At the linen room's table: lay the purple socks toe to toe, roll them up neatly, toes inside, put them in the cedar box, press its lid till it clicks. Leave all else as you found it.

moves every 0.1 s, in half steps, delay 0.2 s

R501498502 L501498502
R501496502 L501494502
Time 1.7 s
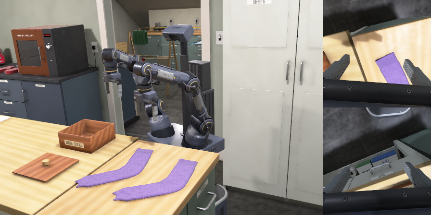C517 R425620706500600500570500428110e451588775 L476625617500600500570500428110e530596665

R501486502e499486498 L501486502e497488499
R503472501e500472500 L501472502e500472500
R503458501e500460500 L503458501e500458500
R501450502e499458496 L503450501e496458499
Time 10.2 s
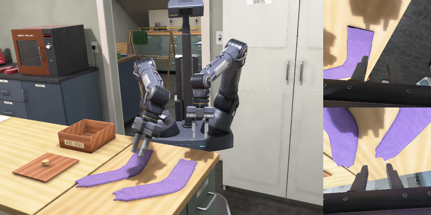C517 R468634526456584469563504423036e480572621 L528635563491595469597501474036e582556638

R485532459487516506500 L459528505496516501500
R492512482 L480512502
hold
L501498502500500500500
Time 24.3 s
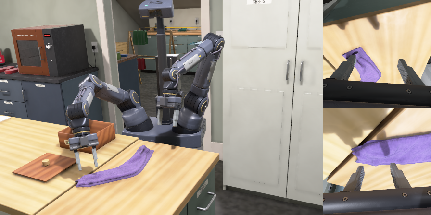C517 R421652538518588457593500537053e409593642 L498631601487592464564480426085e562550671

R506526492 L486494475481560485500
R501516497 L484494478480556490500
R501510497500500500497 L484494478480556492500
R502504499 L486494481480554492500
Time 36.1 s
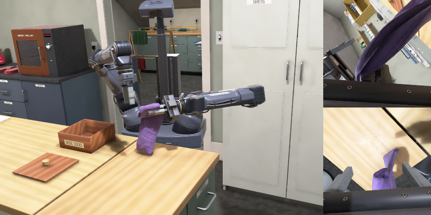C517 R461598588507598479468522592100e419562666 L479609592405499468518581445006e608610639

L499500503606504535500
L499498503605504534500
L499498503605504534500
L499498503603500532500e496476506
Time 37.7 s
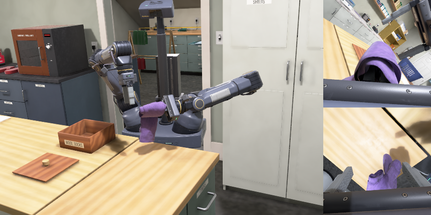C517 R461598589508597479468522592100e419562666 L479609592406499465481418554006e605596643

L499498503603500539500
L499498503601500539500
L499498503601500539500
L499498503603500539500
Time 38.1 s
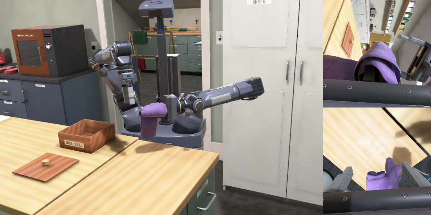C517 R461598588507598479468522592100e419562666 L479609592407499464508402483006e606603641

L499498503603502541500
L499498503603502541500
L499500503601502539500
L499498503603500539500
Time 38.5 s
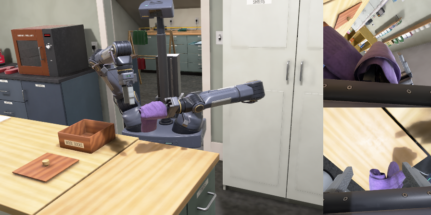C517 R461598588507598479468522592100e419562666 L479609592407499464531444423006e607606640

L499498503603500539500
L499498503601500541500
L499498503596500539500
L499498503579500531500
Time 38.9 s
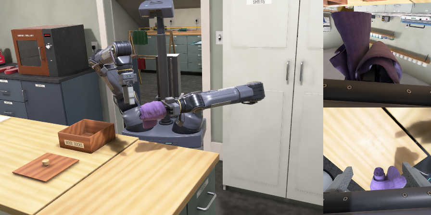C517 R461598588507598479468522592100e419562666 L479609592407499463536519409006e607607640

L499498503557502522500
L501498502531500513500
L501498502510500505500
hold
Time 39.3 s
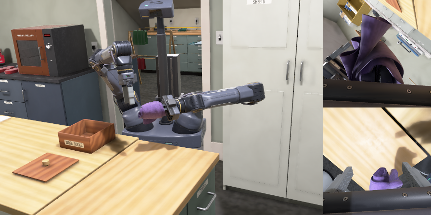C517 R461598588507598479468522592100e419562666 L479609592407499463529562427006e607607640

hold
hold
hold
hold
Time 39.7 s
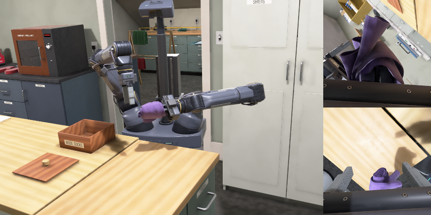C517 R461598588507598479468522592100e419562666 L479609592407499463528562427006e607608640

L497498503
hold
hold
hold
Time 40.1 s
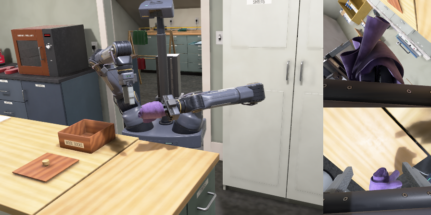C517 R461598588507598479468522592100e419562666 L479609592407499463528562427006e607608639

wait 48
R509506503500498500500
R521512506
R538522509500496500500
R550530511498494501500
R549536509498494501500
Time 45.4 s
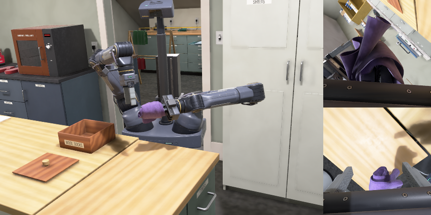C517 R464600589508598479467522592100e420562666 L479609592407499463528562427006e607608639

R542538507500496500500
R528540504
R520538502499498498460
R513530500499500498460
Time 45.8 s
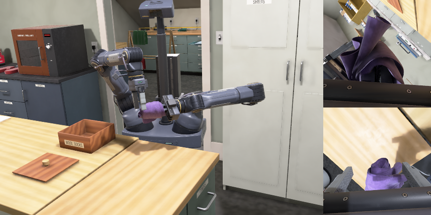C517 R473608590508598479464522591100e422563664 L479609592407499463528562427006e607608639

R509520501500500500460
R504510501
R501502502500500500460
R499498503500500500460
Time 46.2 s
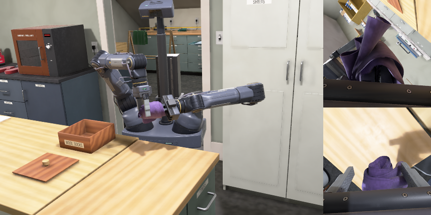C517 R476614590508598479464522590081e422563663 L479609592407499463528562427006e607608639

R499498503500500500460
R499498503500500500460
R499498503499500498460
R499498503497500499490
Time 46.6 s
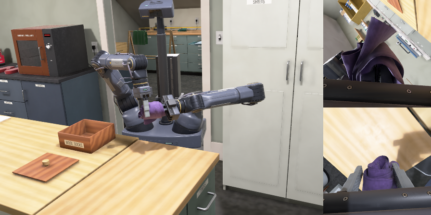C517 R476614590508598480463522590045e422563663 L479609592407499463528562427006e607608639

R503496501497500499490
R507496502499498498490
R506496500499498498490
R504498501499500498490
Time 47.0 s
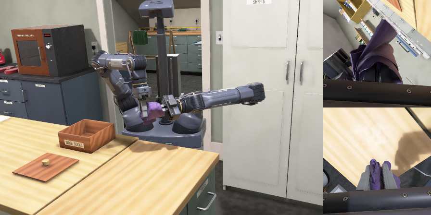C517 R475614590508598479464522591030e422563663 L480609592407498462529562427006e608608640

R506496500497500499490
R507496502497500499490
R507496502497500499490
R507496502497500499490
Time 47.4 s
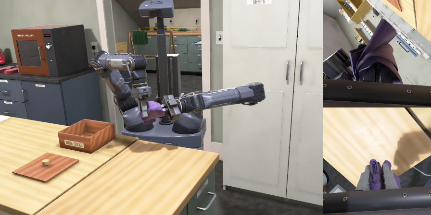C517 R475614590507598480463521591022e422563663 L480609591408498462529562427006e608608640

R506496500497500497491
R506496500497500497491
R506496500499500496491
hold
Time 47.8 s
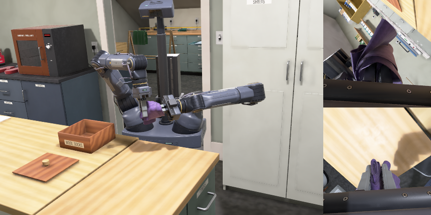C517 R475614590507598480464522591018e422563663 L480609591408498462529561427007e608608640

hold
hold
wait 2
L490500509502502499510
L490500509502502499505
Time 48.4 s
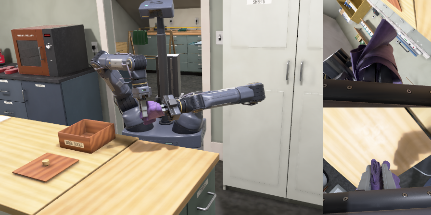C517 R475614590508598481464521591018e422563663 L480609591408498462529561427007e608608640

hold
R506496500496500499492
R508498499497500499492
R509498501497500499492
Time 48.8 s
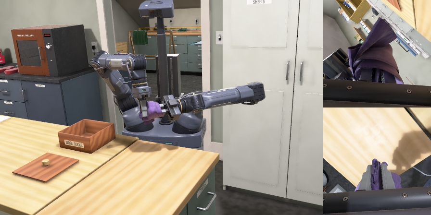C517 R475614590508598480463521591016e422563663 L480609591408498461530562427011e608607640

R506498500 L493500511
R502496499 L500500515
R496496495 L512500517
R482496491 L529500524
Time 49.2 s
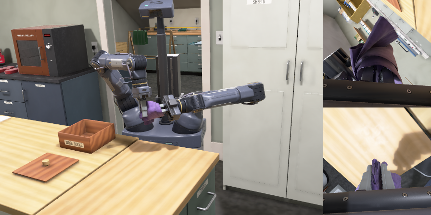C517 R475614590507598480463522590015e422563663 L480609591408498461529562427011e608608641

R469498489499502498493e482508497 L547498529
R458500494499504498493 L556498530
R451500503499508498494 L556498524
R435500519499514498500 L544500520
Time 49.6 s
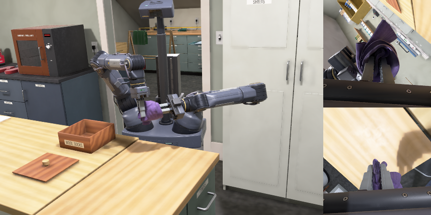C517 R471614588509597479464522590012e419564663 L488609596407499462529562427012e615611650

R419502536499522496500 L526496515498500501540
R406504549499528496500 L501486516488496502540
R402504554498532494500 L475470521473492502540
R401504557498532494500 L448446529444482503540
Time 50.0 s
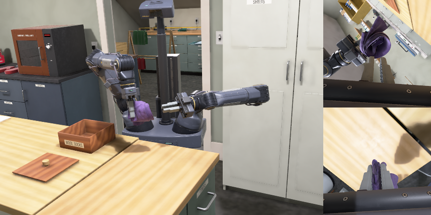C517 R457615593508597477476524594013e411560675 L496608599408498462529561426012e619615658

R399504558500532494500 L429426541417474503540
R399504559500534494500 L424420552401470504540
R399504559500534494500 L430426552395470506540
R401504557499534496500 L438434549396470508540
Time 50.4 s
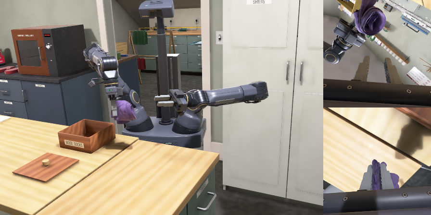C517 R437616604507597475498525597013e407555695 L484597606414477455540524411044e609602645

R403504556499534496500 L444442547396470510540
R401504559498534494500 L448448546395470514530
R403502558500532494500 L453458544396470516500
R401502557500534494500 L459468542397470520500
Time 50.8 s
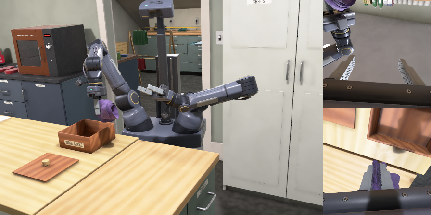C517 R416617615504596472523526594013e411552711 L471584615424442469558463428102e588599624

R401504557498534494500 L463476541398468524500
R406504555499532496500 L470486539402470529500
R412504553499530496500 L474492538402470534500
R433502540499524496500 L479500534403470539500
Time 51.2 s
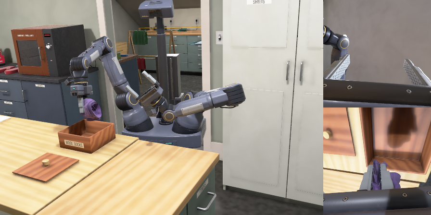C517 R395618627502596471544525586012e417550719 L463578623439421505577439481110e572603613

R458502526499516498500 L483506533407472544500
R481500512 L488512527411474549500
R494498506 L491516524412476553500
L495524518415478556500
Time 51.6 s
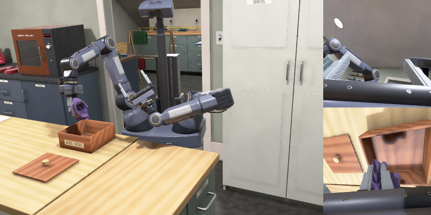C517 R383619634499596470557525578012e418550720 L458578630456424549589470534110e558604608

L500528515418482560500
L503532510420484565500
L504536505419486570500
L506540500422490571500e458494501
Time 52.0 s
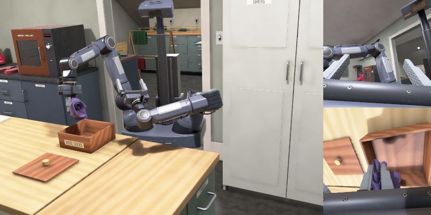C517 R382619634499596471557525578012e418550721 L457584633473450583582533547110e546604606

L510542497424494571500e470490503
L512544492424498572500e481484506
L515544487423500573500e494476508
L515544482420502572500
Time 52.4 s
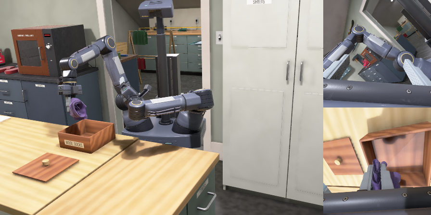C517 R382619634499596471557525578012e418550721 L458592632483491598547587516110e540601607

L518544477419504570500
L518544471418508564500
L519544467412508560500
L519542462408508553500e571456532
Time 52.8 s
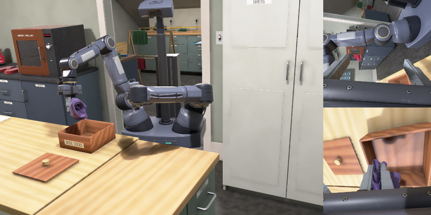C517 R382619634499596471557525579012e418550720 L461602628477537590499593462110e545594610

L524540457401506546500e585454542
R503498501 L526536450397502533500e588444558
L527528447398498522500e584434574
R501498502500502500500 L522518457421496508500e559444565
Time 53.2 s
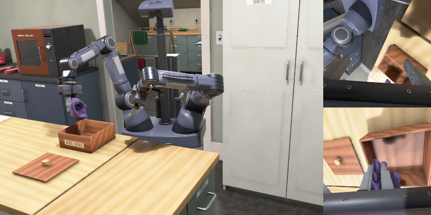C517 R382619634499596471557525579012e418550720 L465611619460576552470542415110e561584619

L516510472448494502500e534460548
L508504487475496500500e514480525
hold
L502500499
